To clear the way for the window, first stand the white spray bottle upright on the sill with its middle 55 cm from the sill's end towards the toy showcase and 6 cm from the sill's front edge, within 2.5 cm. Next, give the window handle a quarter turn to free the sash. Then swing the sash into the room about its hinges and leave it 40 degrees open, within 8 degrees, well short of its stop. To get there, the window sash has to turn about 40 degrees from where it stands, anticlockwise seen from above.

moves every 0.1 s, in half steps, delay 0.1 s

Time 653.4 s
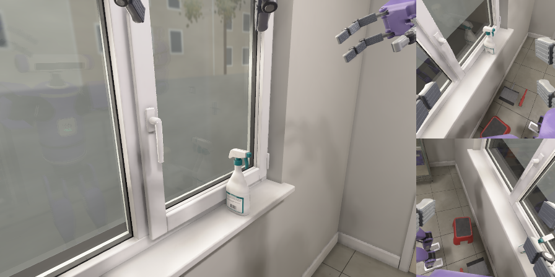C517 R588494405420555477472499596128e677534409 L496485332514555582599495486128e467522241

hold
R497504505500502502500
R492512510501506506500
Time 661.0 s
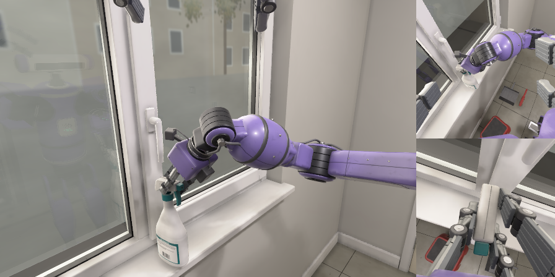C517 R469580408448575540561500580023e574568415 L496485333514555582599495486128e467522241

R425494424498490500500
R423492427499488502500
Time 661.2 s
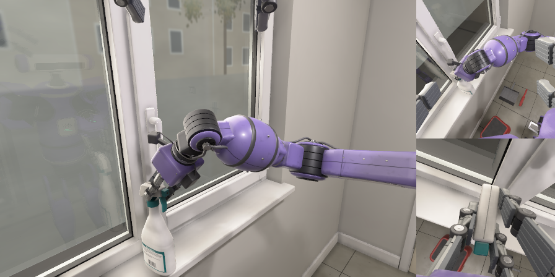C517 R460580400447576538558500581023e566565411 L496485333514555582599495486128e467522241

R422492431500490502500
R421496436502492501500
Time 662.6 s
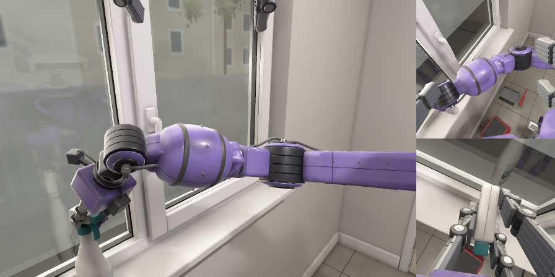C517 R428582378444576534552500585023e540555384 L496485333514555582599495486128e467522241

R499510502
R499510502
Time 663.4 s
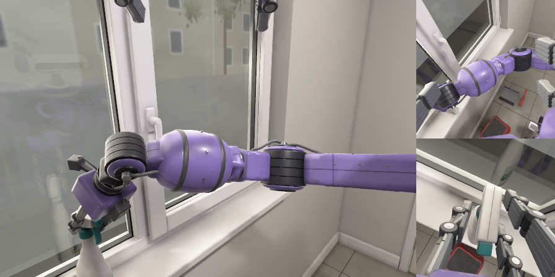C517 R427585378444575534552500586050e540557383 L496485333514555582599495486128e467522241

hold
hold
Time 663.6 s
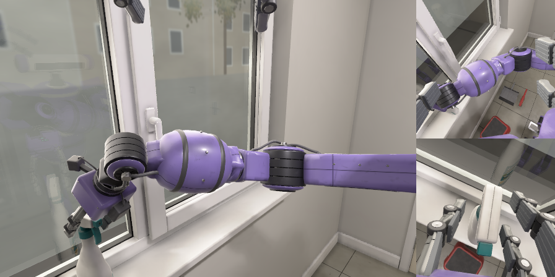C517 R427585378444576534552500586059e540557383 L496485333514555582599495486128e467522241

hold
hold
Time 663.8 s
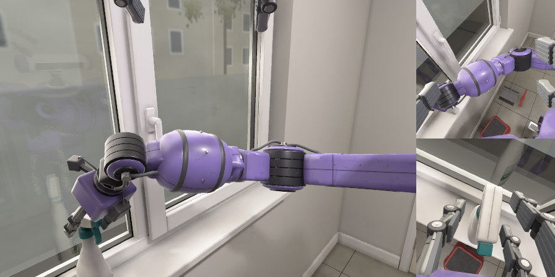C517 R427585378444576534552500586059e540557383 L496485333514555582599495486128e467522241

R505492497
R513482493
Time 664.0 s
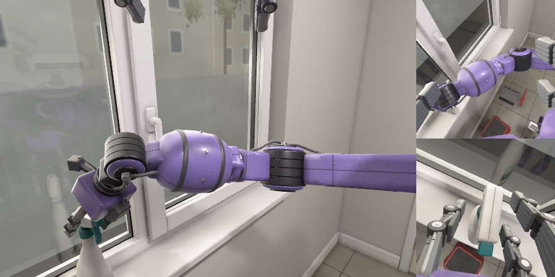C517 R427585378444576534552500586059e540557383 L496485333514555582599495486128e467522241

R524466488
R535454483
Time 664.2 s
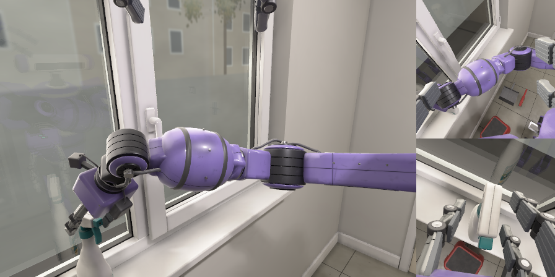C517 R429583377444576534552500585059e540557384 L496485333514555582599495486128e467522241

R544450485499496502500
R547452490497490503500e526504539
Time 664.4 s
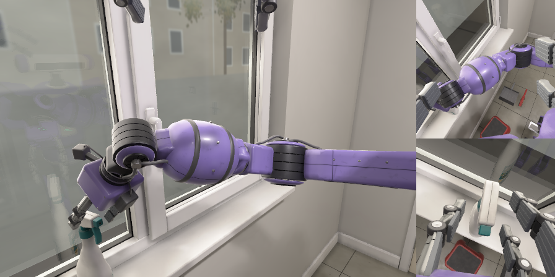C517 R433577375443575534551500586059e541555386 L496485332514555582599495486128e467522241

R549460504495482505500
R549468514492476510500
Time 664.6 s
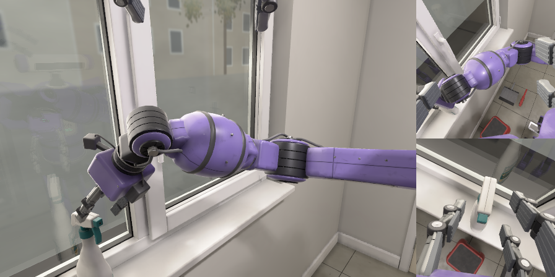C517 R439571374440574530547502588059e544556391 L496485332514555582599495486128e467522241

R549476522490472511500
R551476528491470513500
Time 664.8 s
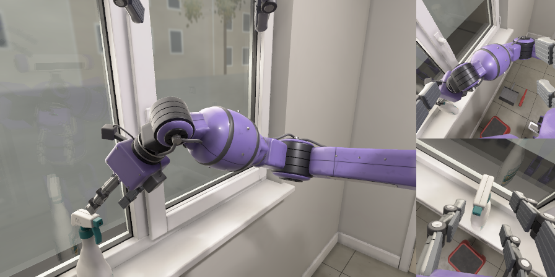C517 R444568376434572521538507592059e550558398 L496485332515555582599495486128e467522241

R554476532493470514500
R556478533494470516500
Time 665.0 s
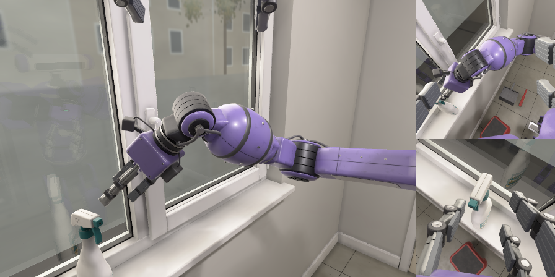C517 R450566379429569512527511596059e558562405 L496485333515555582599495486128e467522241

R558480539495472520500
R560482547496476524503
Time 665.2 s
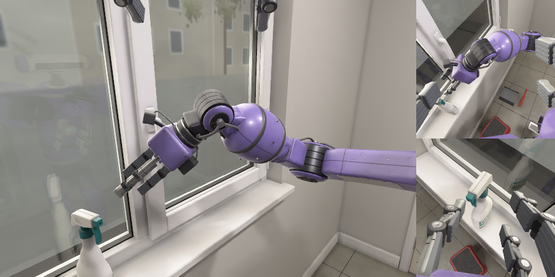C517 R456563383423564502515515598059e567565411 L496485332515555583599495486128e467522241

R561484551498480525500
R557486553503484528504
